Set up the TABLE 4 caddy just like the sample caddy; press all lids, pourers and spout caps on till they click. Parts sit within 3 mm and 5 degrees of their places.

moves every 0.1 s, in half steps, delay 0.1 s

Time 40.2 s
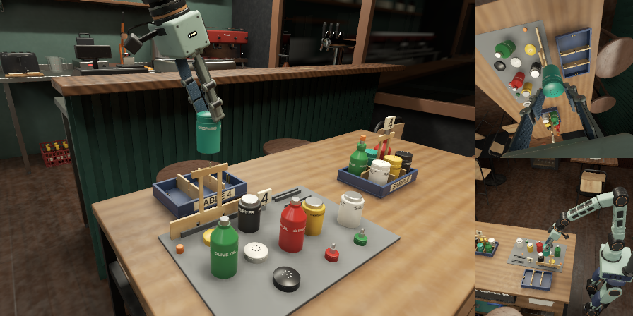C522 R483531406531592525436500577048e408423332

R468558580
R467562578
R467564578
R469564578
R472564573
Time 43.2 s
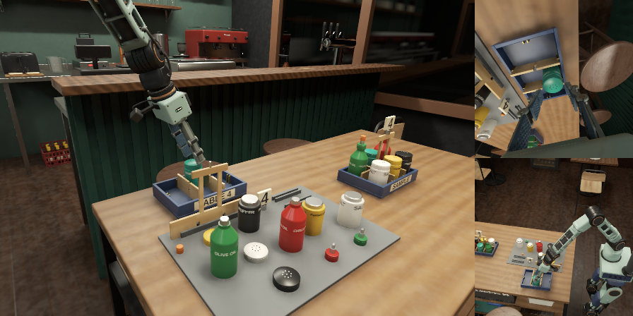C522 R469570441531592526436500577050e418441373

R522430446491502511500
R528434427488504515500
R532440420485504518500
R533444415485504520500
R534450413485504520500
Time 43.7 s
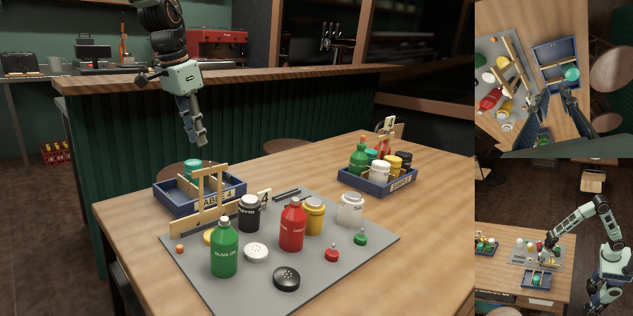C522 R476552424520597515438500579025e423433355

R534462411484504520500
R534488411484506522500
R532514418485506520500
R525530437488504515500
R513534464
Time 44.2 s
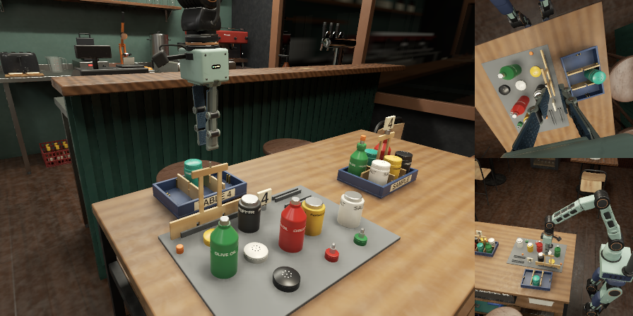C522 R485548401503600502442500581025e428431346

R506522485497500503500
R501508496
hold
hold
R500512500
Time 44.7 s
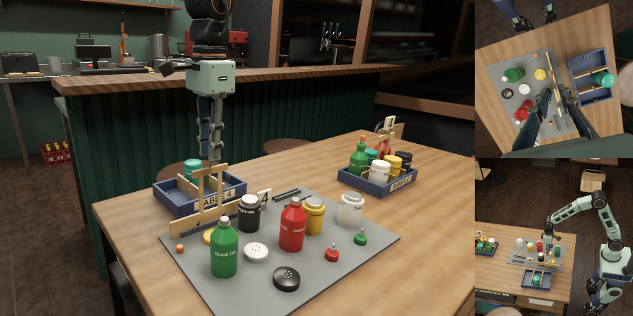C522 R486552397500600500442500581025e432433347

R500526500
R500538500
R500542500
R500540500
R500530500499500498500
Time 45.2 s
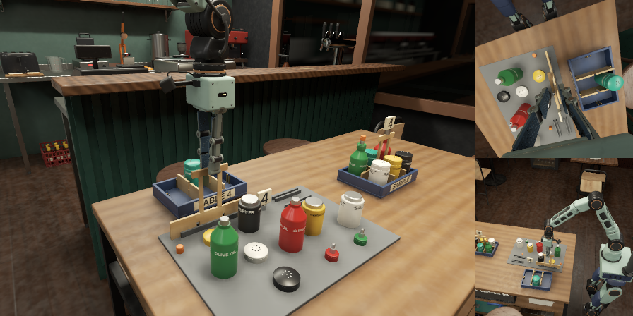C522 R486561397500600500442500581025e435435350

R500516500
hold
hold
R500500500500500500474
hold
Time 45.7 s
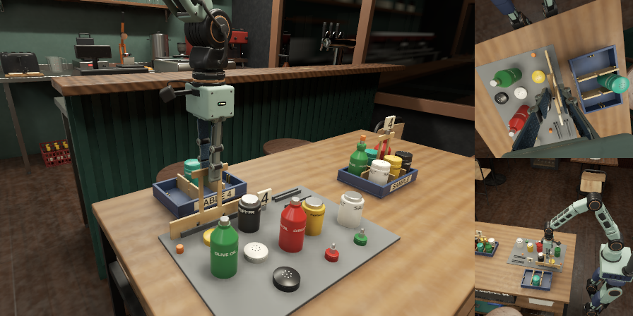C522 R486564397501600500442501581025e436437351

hold
hold
hold
hold
hold
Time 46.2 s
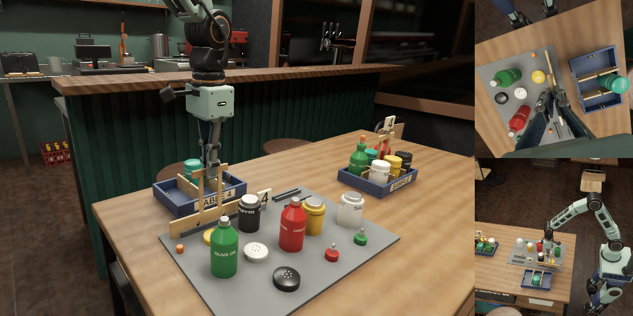C522 R486564397501600500442501581004e436437351

hold
R501484502
R500468506
R492454522
R487446544500498500500
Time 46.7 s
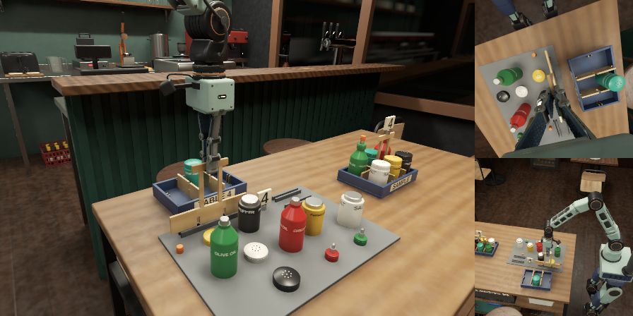C522 R485559398501600500442501581004e435436351

R483444563500496500500
R479450577
R476466586501496502500
R473484591
R475502589502496499500
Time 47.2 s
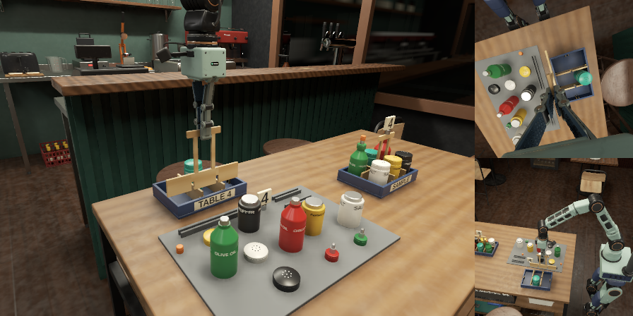C522 R480547418500600499439501580004e432436355

R477510583502496499500
R483516563
R489518542502498499500
R494512519
hold
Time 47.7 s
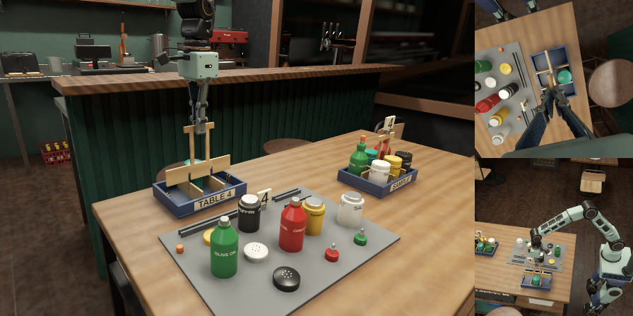C522 R475550435501600500437500578004e433443366

hold
hold
R500504500
R500510500
R502514499
